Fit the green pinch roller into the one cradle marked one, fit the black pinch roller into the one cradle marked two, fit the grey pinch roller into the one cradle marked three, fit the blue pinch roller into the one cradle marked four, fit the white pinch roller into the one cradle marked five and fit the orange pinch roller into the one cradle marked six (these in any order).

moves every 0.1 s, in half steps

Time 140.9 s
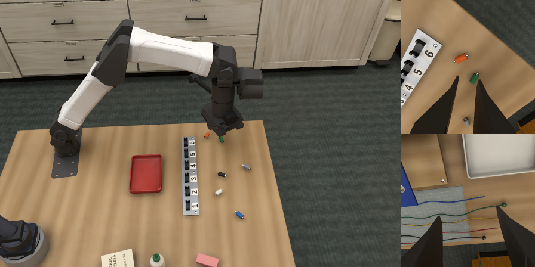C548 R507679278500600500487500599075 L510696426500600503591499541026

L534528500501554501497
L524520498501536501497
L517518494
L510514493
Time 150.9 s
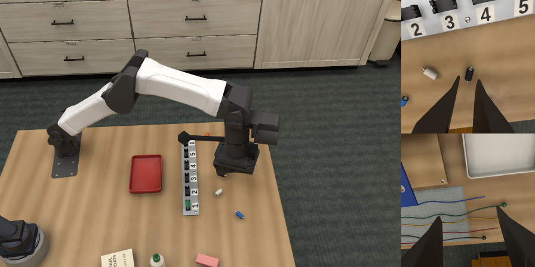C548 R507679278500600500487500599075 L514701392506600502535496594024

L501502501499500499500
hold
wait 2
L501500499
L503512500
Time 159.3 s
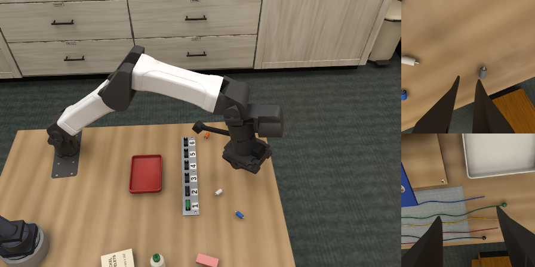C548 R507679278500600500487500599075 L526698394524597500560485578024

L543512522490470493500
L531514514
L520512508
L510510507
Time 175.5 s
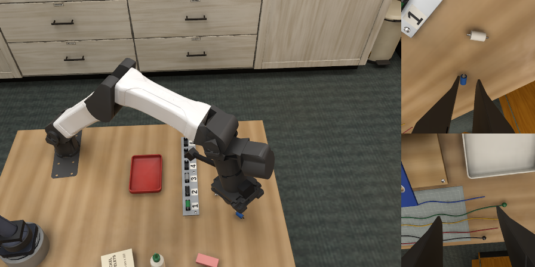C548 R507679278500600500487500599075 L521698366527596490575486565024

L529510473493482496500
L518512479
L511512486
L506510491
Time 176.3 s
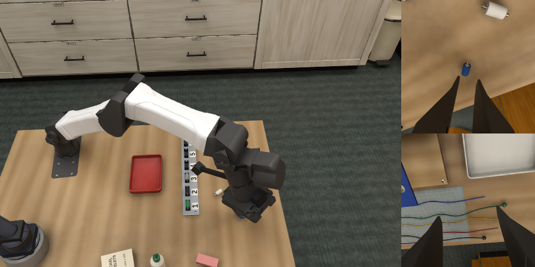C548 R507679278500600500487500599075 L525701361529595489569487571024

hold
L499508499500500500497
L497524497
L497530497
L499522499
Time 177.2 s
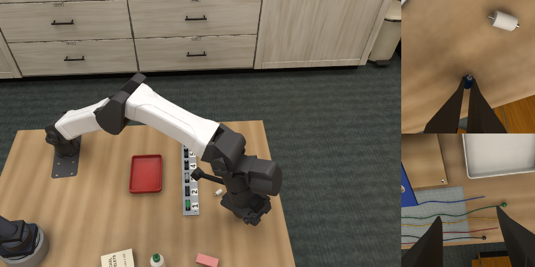C548 R507679278500600500487500599075 L525706361530595489569487571010

hold
hold
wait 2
L500484500
L500468503499496501500
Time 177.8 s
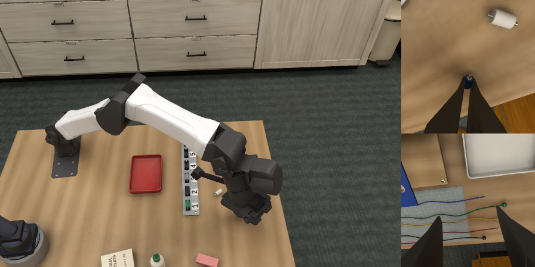C548 R507679278500600500487500599075 L525704361530595489569487571010

L490464510497478506500
L476474521496456510500
L464480537495428514500
L455484549493408516500
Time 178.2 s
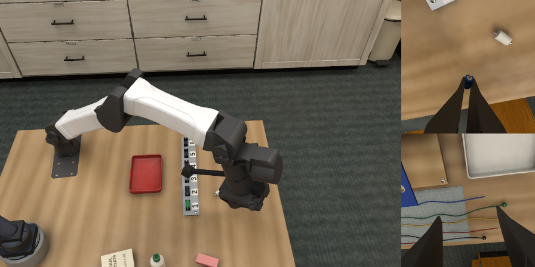C548 R507679278500600500487500599075 L520699366526597495542493590010

L451486556493396516500
L448490559496394513500
L448494559499392510500
L447496560501390507500
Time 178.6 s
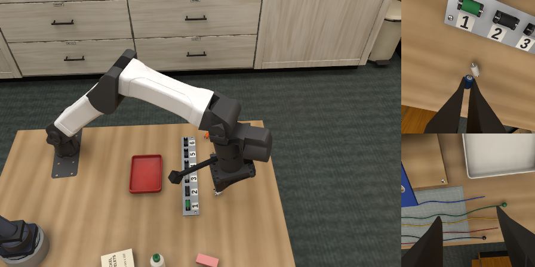C548 R507679278500600500487500599075 L511698376517598508474497597010

L448498559504390501500
L448498559507392499500
L450500560510392496500
L448502559510394493500
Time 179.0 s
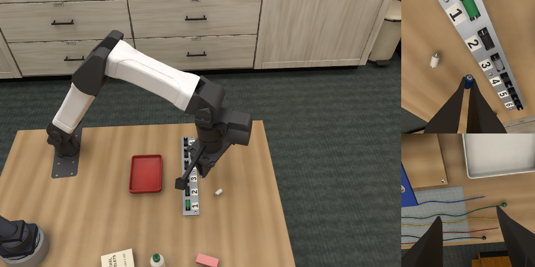C548 R507679278500600500487500599075 L501698388507597521417494556010

L451504556513402490500
L455502549514412489500
L465502539511430489500
L472502529510448490500
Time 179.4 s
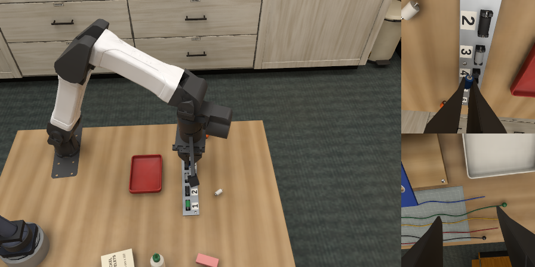C548 R507679278500600500487500599075 L493698396500595531400498505010

L476506521506470494500
L483510517
L489512511
L496508507
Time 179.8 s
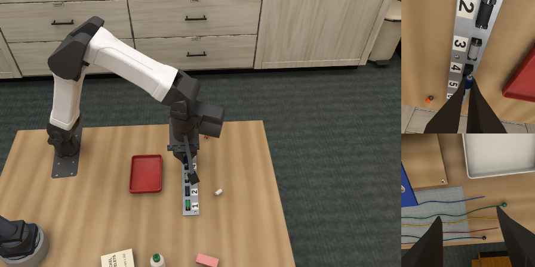C548 R507679278500600500487500599075 L490700399499595532400500496010

L500506506
hold
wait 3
L500502503
L501506504
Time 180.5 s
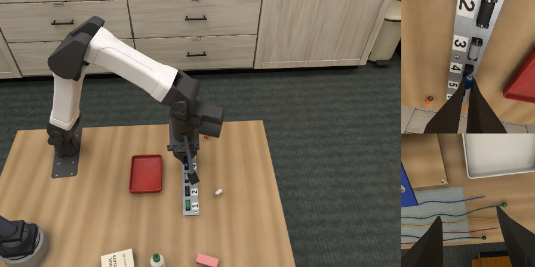C548 R507679278500600500487500599075 L490701399499595532400500496010

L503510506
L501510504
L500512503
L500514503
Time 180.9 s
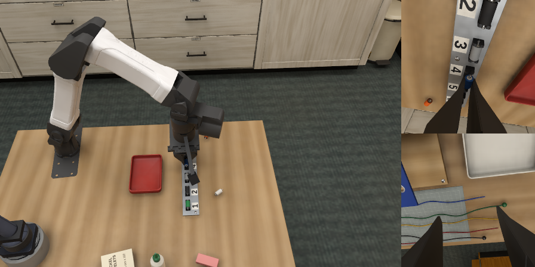C548 R507679278500600500487500599075 L490703399499595532400500496010

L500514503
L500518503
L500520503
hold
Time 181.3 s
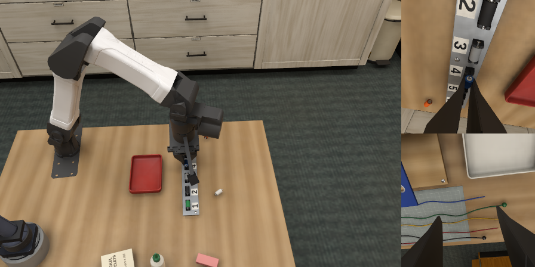C548 R507679278500600500487500599075 L490703399499595532400501496010

hold
L501508501
L500490500
L501482501
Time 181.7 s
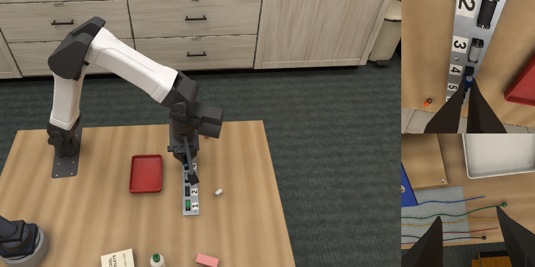C548 R507679278500600500487500599075 L490702399499595532400500496010

L503488506
hold
L501502504
hold
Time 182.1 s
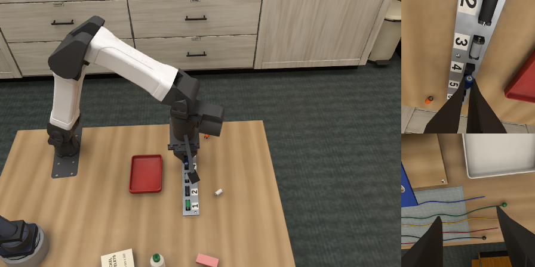C548 R507679278500600500487500599075 L490701400499595532400500496010

hold
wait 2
L503494508517500500500
L504488513530502501500
L504488507527500501500
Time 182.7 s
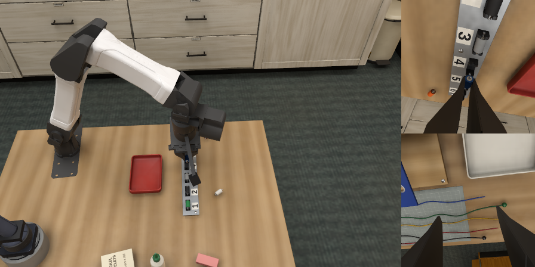C548 R507679278500600500487500599075 L491700401498590543400500496010

L500496497
L499502493
L500504494
L500504497
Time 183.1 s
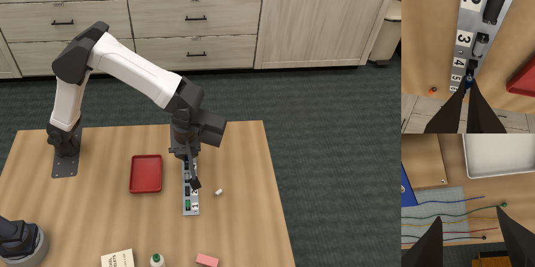C548 R507679278500600500487500599075 L491700400498589545400500496010

hold
L499502499
hold
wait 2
L500504500
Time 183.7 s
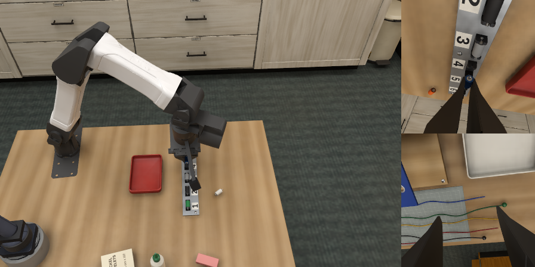C548 R507679278500600500487500599075 L491700400498589545400500496010

L500508497
L500512497
L499512499
L500512500
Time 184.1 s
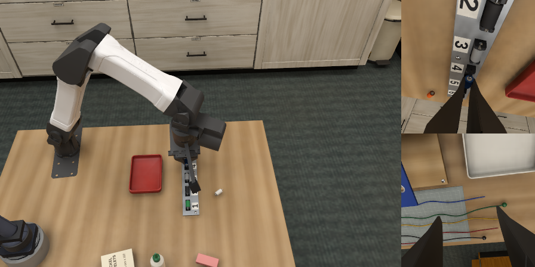C548 R507679278500600500487500599075 L490702399498589545400500496010

L500514500
L500516500
L500522500500500500500
L500524497
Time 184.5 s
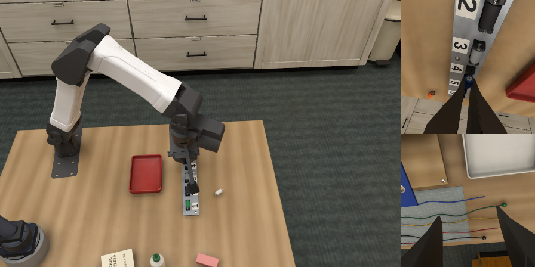C548 R507679278500600500487500599075 L491703400499589547400501497010

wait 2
L500510497
L501492499
L501486499
L503490494
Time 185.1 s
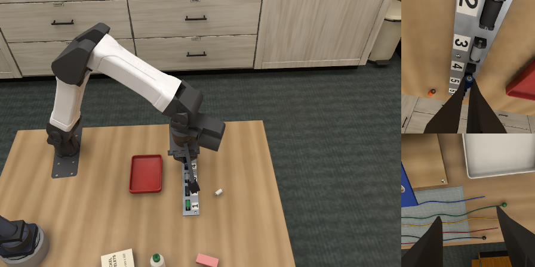C548 R507679278500600500487500599075 L491701400499588547400500496010

L500500492
hold
L500504497
hold
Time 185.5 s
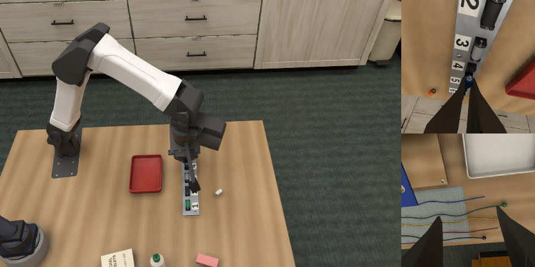C548 R507679278500600500487500599075 L491701399499589546400500496010

hold
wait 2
L500504497
L499508496
L497510497
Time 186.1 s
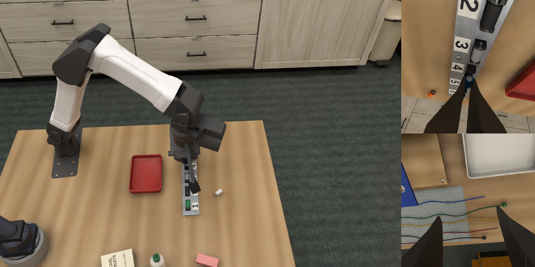C548 R507679278500600500487500599075 L490702399499589546400500496010

L499512499
L500514497
L500514497
L499516499
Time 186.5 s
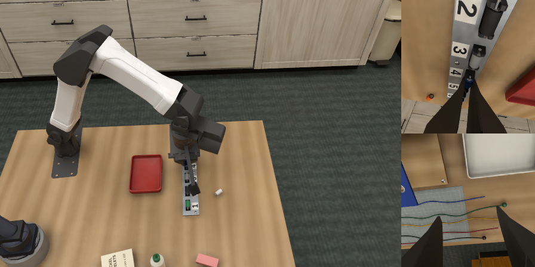C548 R507679278500600500487500599075 L490704399499589546400500496010

L500514497
hold
hold
L500500500500500500500
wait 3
L501502499500500500514
hold
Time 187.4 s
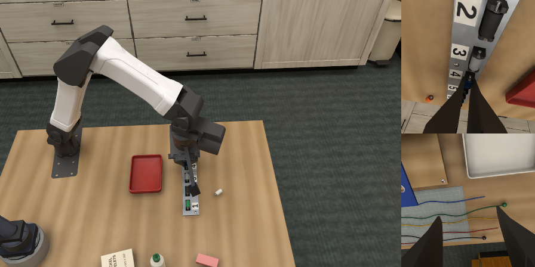C548 R507679278500600500487500599075 L490705399499589546400500496021

hold
hold
L501494499
L501480499
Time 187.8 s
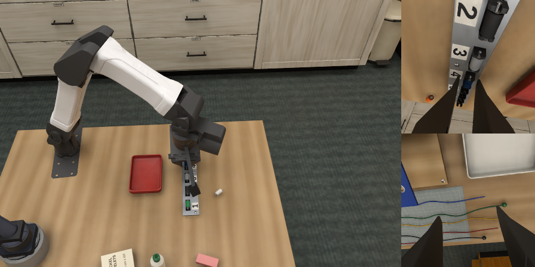C548 R507679278500600500487500599075 L491704399499589546400500496024

L506470491494506503500
L518468476485524510500
L536474454473546516500
L554484433463570520500
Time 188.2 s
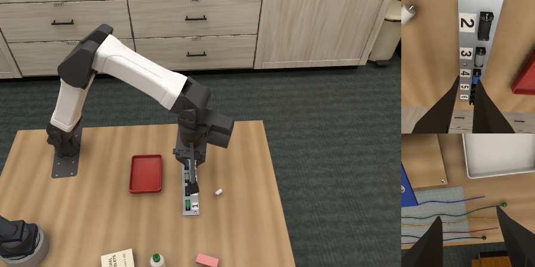C548 R507679278500600500487500599075 L495699393500594535402494516024

L564492423458584520500
L564500423458588517500
L554506433463578512500
L542508446472562506500
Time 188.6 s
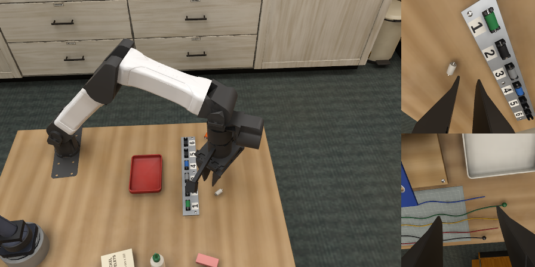C548 R507679278500600500487500599075 L507699379503600509425496566024

L532510464479544502500
L522512486489524500500
L514514497
L507510504
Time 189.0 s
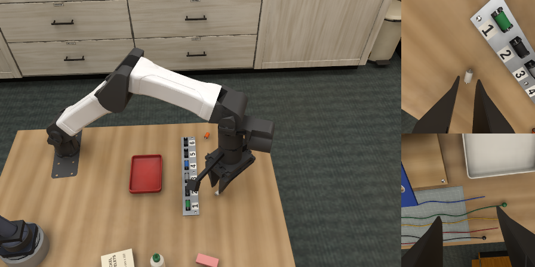C548 R507679278500600500487500599075 L511701377504600502435501576024

L503508506
hold
L501506501
hold
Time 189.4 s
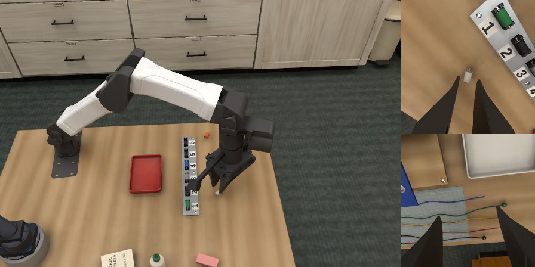C548 R507679278500600500487500599075 L511702377504600502435501576024

hold
hold
L500506500
L501520501
L503530503
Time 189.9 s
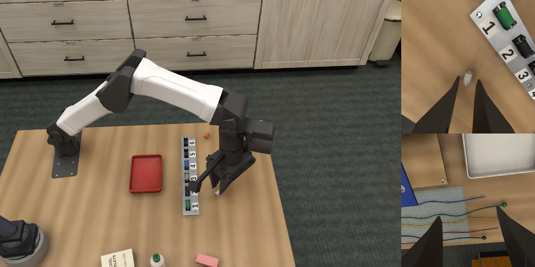C548 R507679278500600500487500599075 L511704378504600502435501576024

L501526501
L500516500500500500492
L500510500
hold
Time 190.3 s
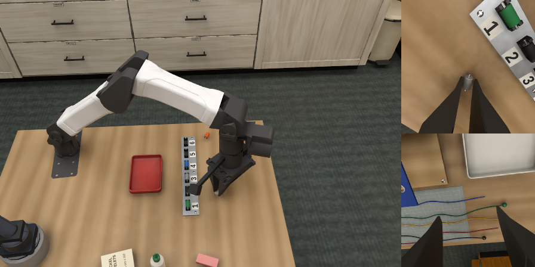C548 R507679278500600500487500599075 L511707378504600502435501576016

hold
L500502500500500500484
hold
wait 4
L500484500
